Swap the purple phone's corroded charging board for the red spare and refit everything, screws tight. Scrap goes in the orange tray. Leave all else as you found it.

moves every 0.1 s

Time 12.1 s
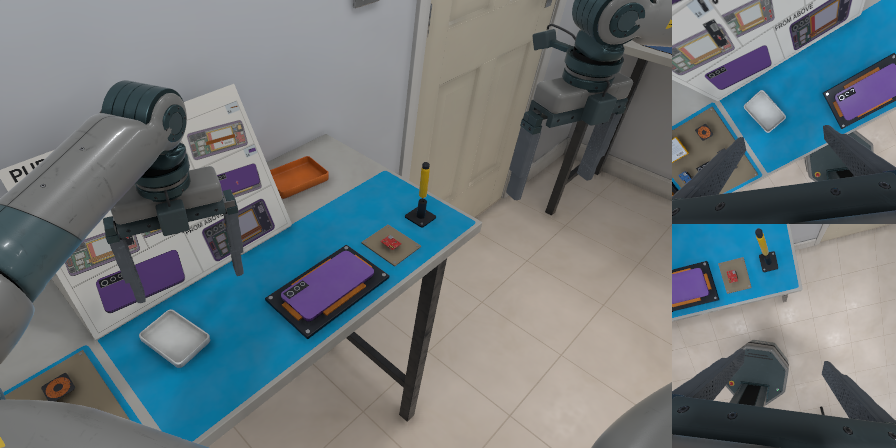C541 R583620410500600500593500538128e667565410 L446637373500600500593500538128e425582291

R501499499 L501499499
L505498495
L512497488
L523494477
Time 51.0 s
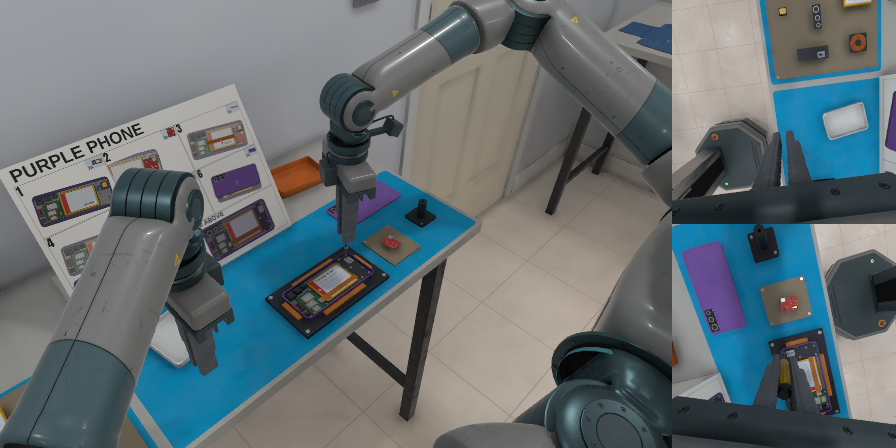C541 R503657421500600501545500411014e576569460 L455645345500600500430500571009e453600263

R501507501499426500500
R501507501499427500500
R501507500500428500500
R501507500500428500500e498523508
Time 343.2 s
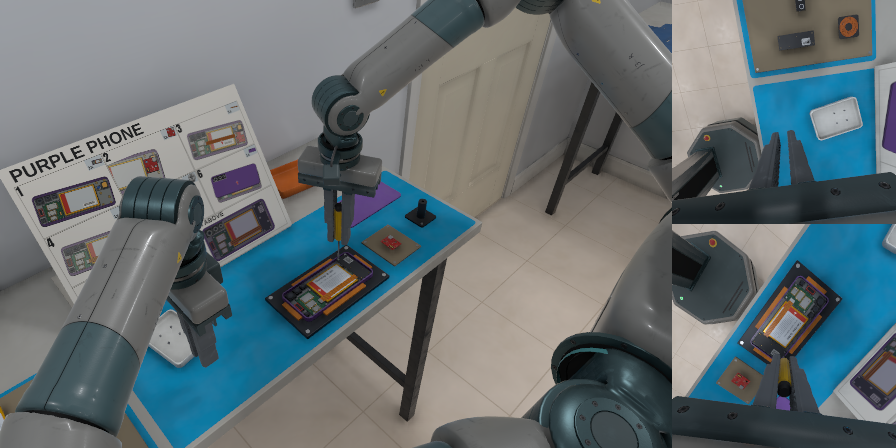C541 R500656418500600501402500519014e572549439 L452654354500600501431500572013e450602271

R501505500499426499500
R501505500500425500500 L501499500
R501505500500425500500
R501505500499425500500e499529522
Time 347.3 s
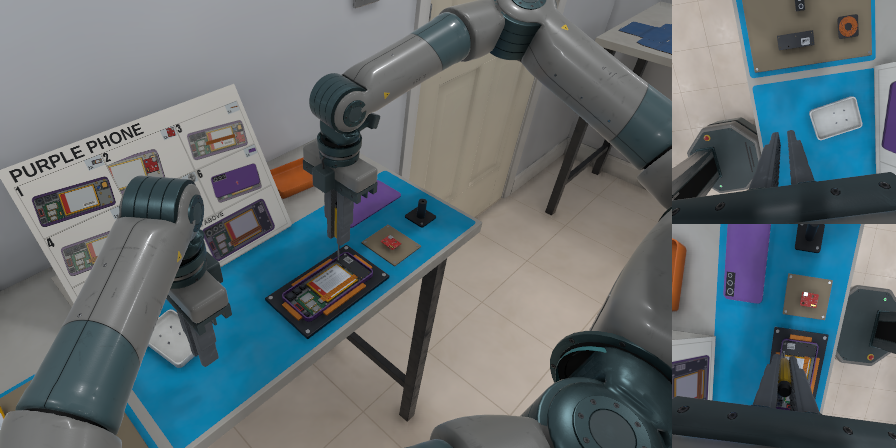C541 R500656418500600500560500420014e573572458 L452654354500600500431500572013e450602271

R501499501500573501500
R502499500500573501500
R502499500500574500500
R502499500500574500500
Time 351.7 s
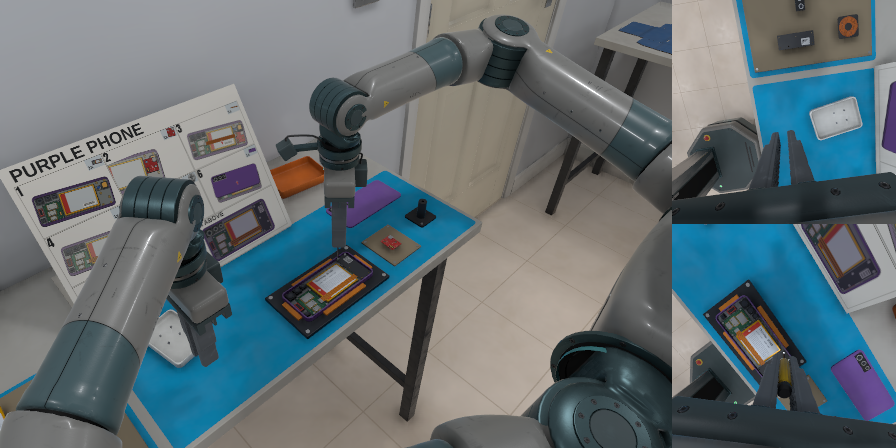C541 R500657418500600500500500600014e571587464 L452654354500600500431500572013e450602271

R501500500500500501500
R501499500500502501500
R501498500500504501500
R501498500500505500500
R501498500500506500500
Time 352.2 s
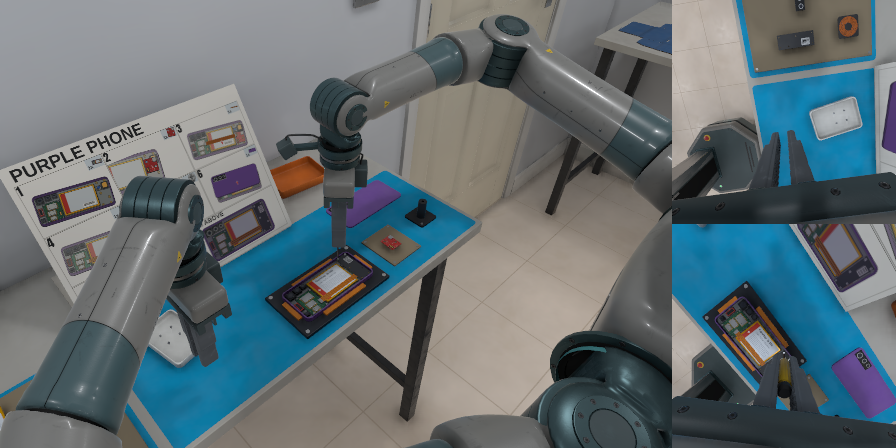C541 R500657418500600501504499600014e571587464 L452655354500600500431500572013e450602271

R501497500500506500500
R502495500
R502492500499502501500
hold
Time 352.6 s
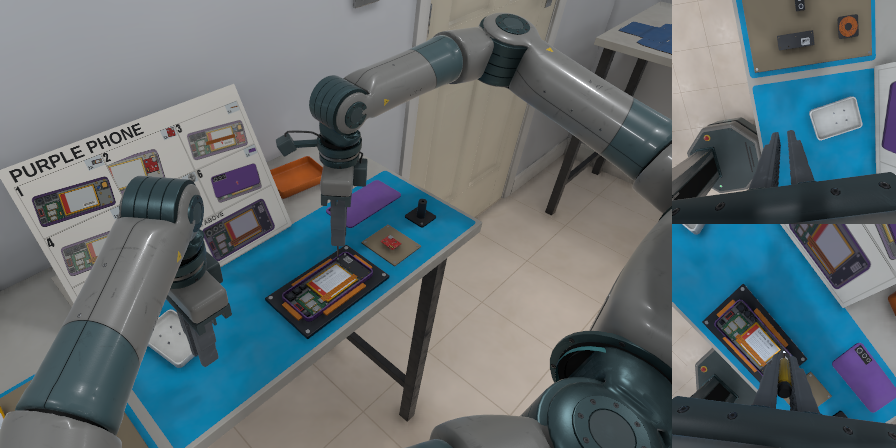C541 R500656418500600500509500600014e571586463 L452654354500600500431500572013e450602271

hold
hold
R501499500
hold
R501499500501504500500
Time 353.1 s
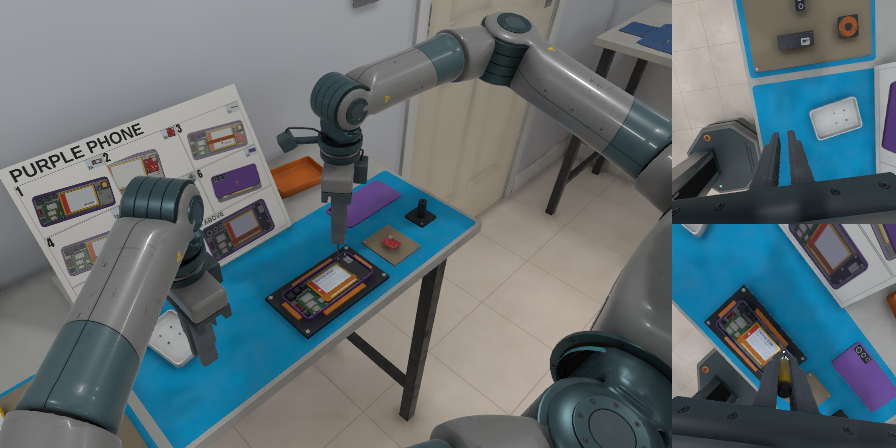C541 R500655418500600500509500600014e572586464 L452654354500600500431500572013e450602271

R501499500501525500500
R501499500500548500500
R501499500500565500500e500489496
R501499500499570500500
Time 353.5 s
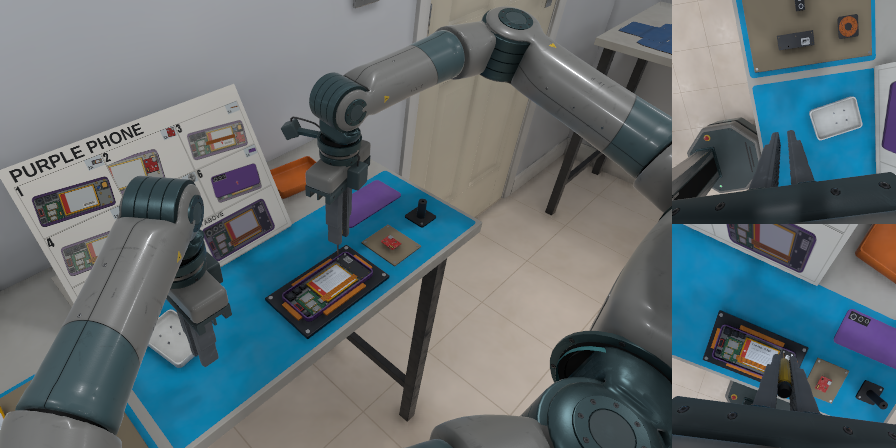C541 R500655418500600500561500579014e572584463 L452654354500600500431500572013e450602271

R501499500500572500500
R501499500500572501500e500485494
R501499500500572501500
R501498500500572501500
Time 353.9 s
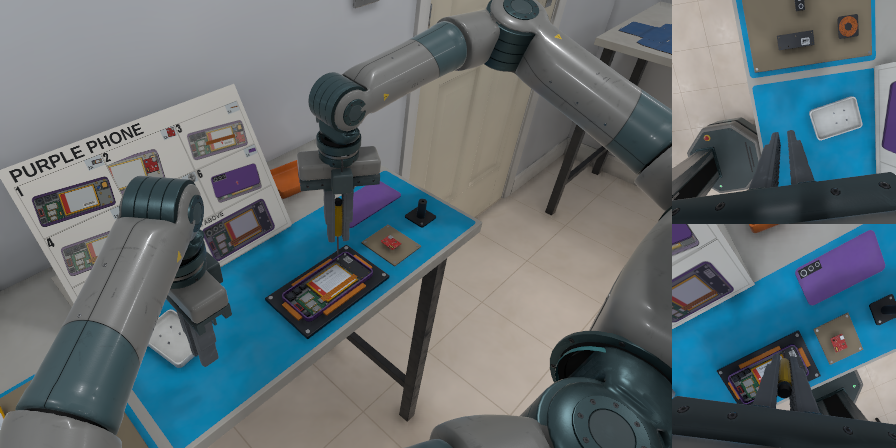C541 R499655418500600501600500504014e572578461 L452654354500600500431500572013e450602271

R502499500500572501500e500483492
R501499500500572501500
R501499500500572501500
R501499500499573501500e500482490
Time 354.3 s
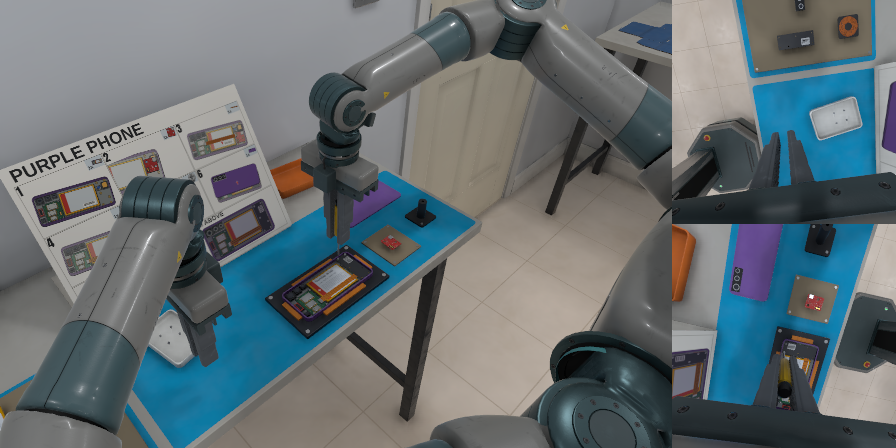C541 R499655418500600500567500426014e573572458 L452654354500600500431500572013e450602271

R502499500500573500500
R502499500500572500500
R502499500500572500500
R501499501500572501500e499479485
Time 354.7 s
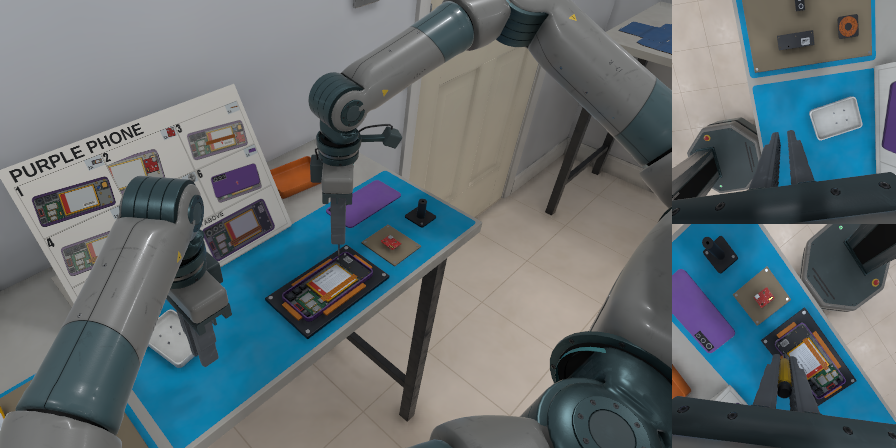C541 R500656418500600500486500401014e573565454 L452654354500600500431500572013e450602271

R501499501500573501500
R501499500500572501500
R502499500500572500500
R502499500500572500500e496477475
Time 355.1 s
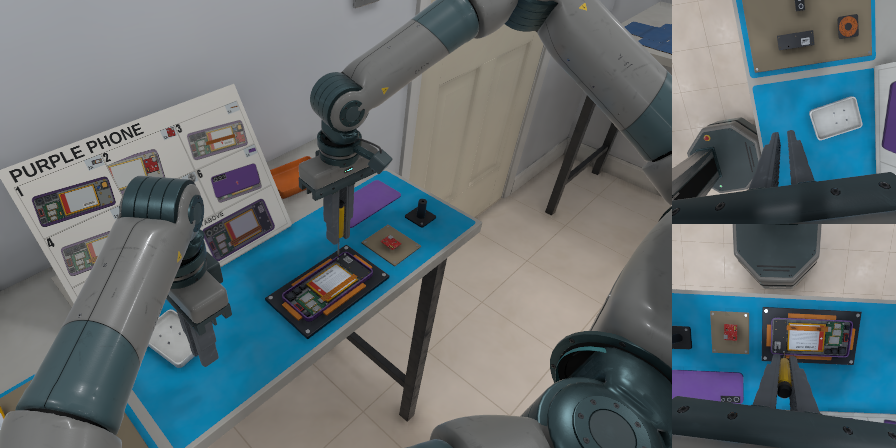C541 R499656418500600500415500448014e573556448 L452654354500600500431500572013e450602271

R502499500500573500500
R501499500500573500500
R502499500500572500500
R502499500500568500500
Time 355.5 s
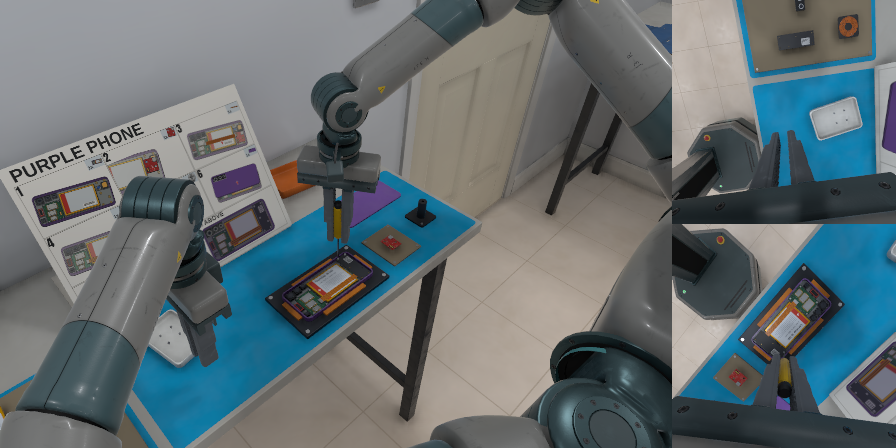C541 R500656418500600500405500532014e572548439 L452654354500600500431500572013e450602271

R502502500501548500500
R501506500501520500500
R501506500500483500500
R501504501500453500500
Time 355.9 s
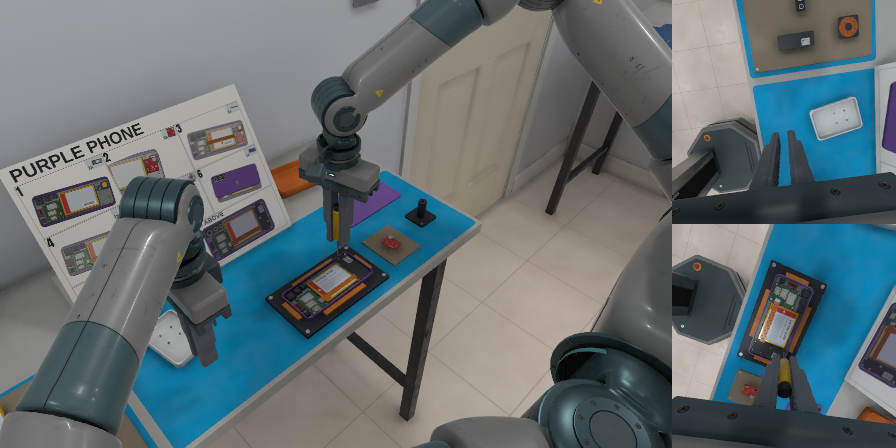C541 R499657418500600501412500547014e571545434 L452654354500600500431500572013e450602271

R502502500499434500500
R502502500499427500500
R501502500499426500500
R501502500500426500500
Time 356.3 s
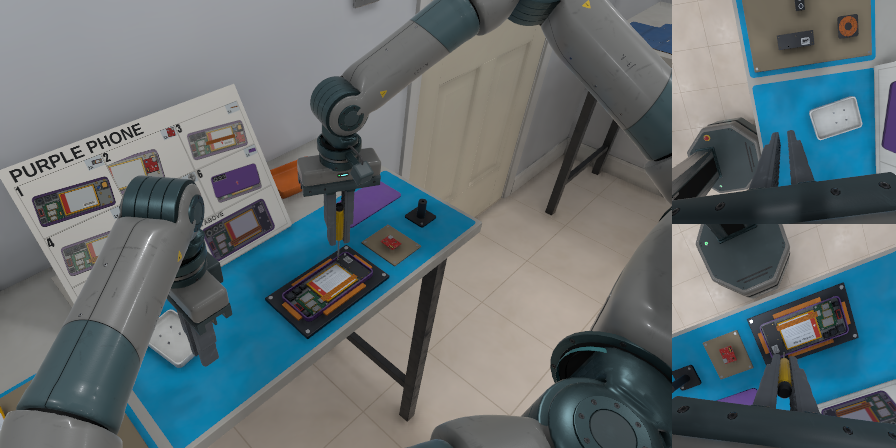C541 R499657418500600500407500464014e572553444 L452654354500600500431500572013e450602271

R501502500500426500500e499528523
R501502500500425500500
R502502500500425500500
R502502500499426499500
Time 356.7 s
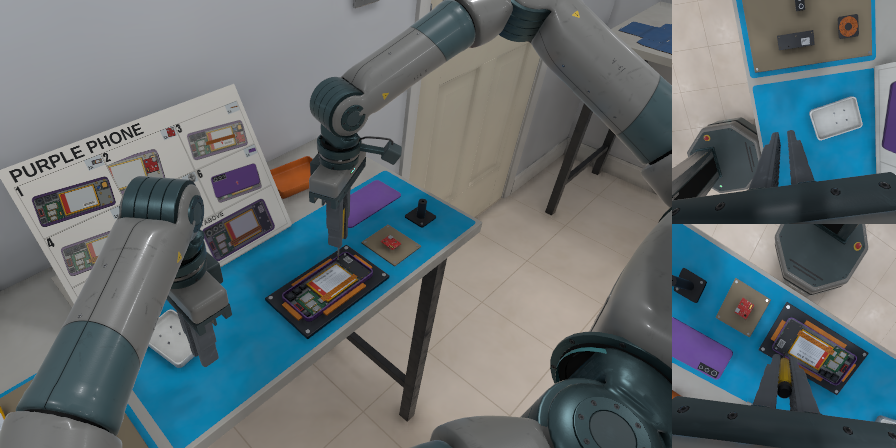C541 R499657418500600501470501405014e573562452 L452654354500600500431500572013e450602271

R502502500500426499500e498526516
R501502500500426499500
R501502500500426500500
R501502500499426500500e498524512
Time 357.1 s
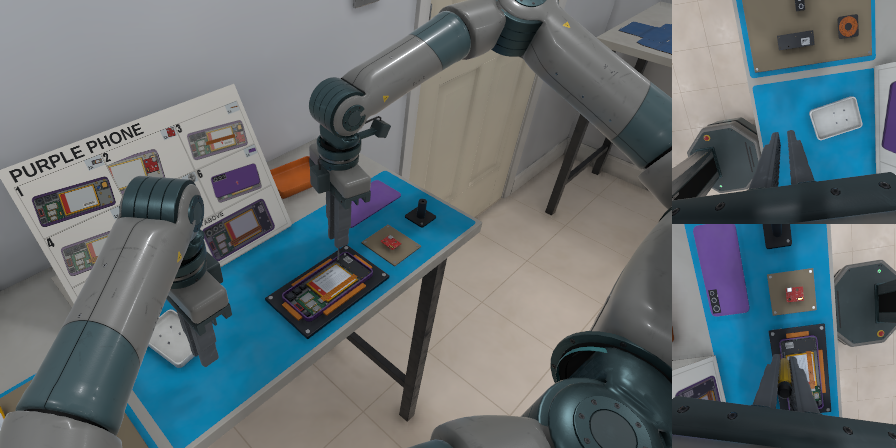C541 R499657418500600501556501417014e572570457 L452654354500600500431500572013e450602271

R501502500499428500500
R501502500500429500500
R502502500500429500500
R502502500500429499500
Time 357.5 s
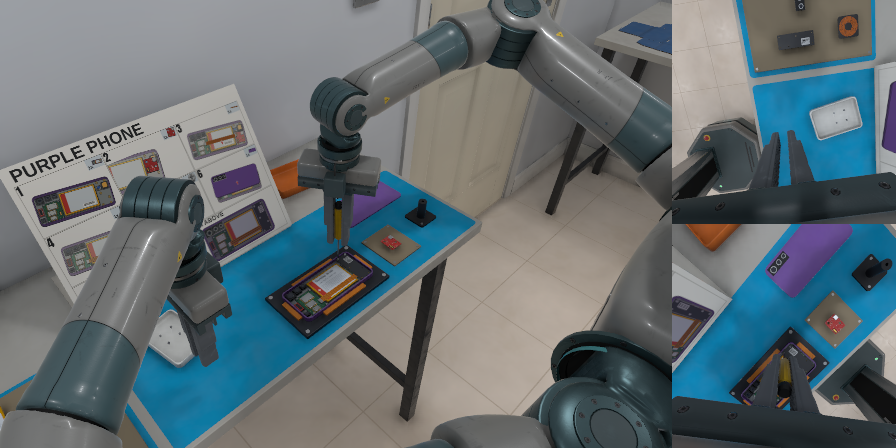C541 R500657418500600501599501489014e572576460 L452654354500600500431500572013e450602271

R502502500500430499500e497519505
R501502500500430499500
R501502500500430500500
R502502500500429500500e498516504
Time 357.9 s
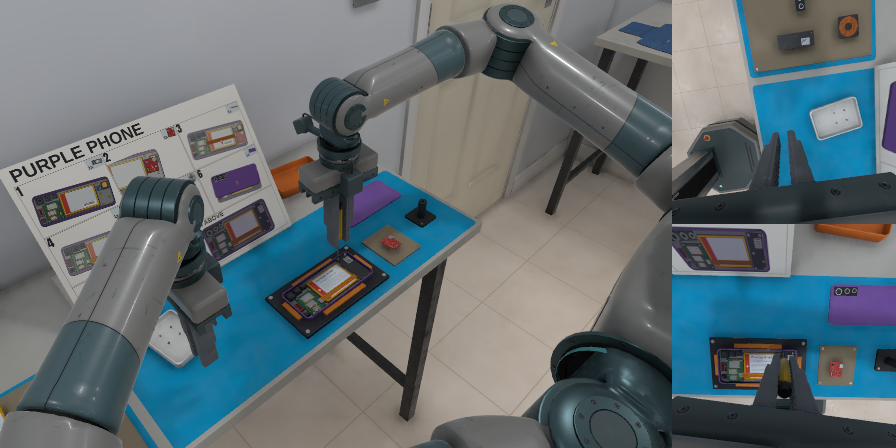C541 R500657418500600501574500568014e572582462 L452654354500600500431500572013e450602271

R502502500499429500500
R502502500500430499500
R501502500500443499500
R501502500500465500500
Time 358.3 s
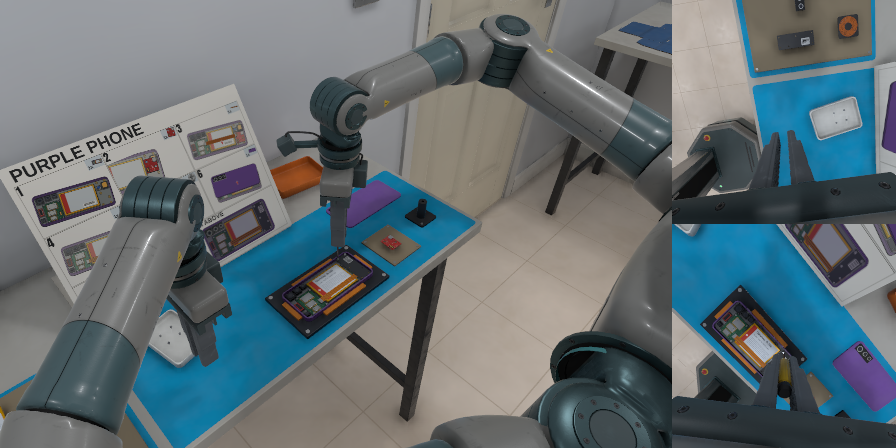C541 R500657418500600501506499600014e571587464 L452654354500600500431500572013e450602271

hold
hold
hold
hold
R501500499500502500500
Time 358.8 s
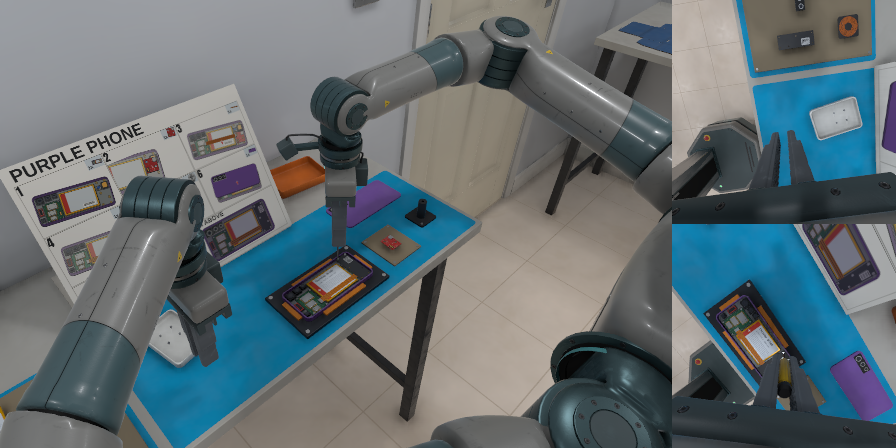C541 R500657418500600500498500600014e571588464 L452654354500600500431500572013e450602271

R501499499500504500500
R501498499500505500500
R501498499500506500500
R501497500500506500500
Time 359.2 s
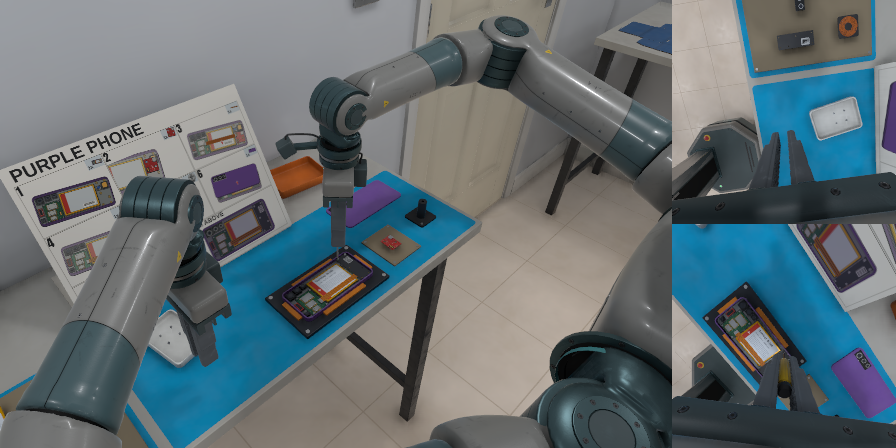C541 R500657418500600501504499600014e571588464 L452655354500600500431500572013e450602271

R502497500500506500500
R502495500500505500500
R502493500
hold
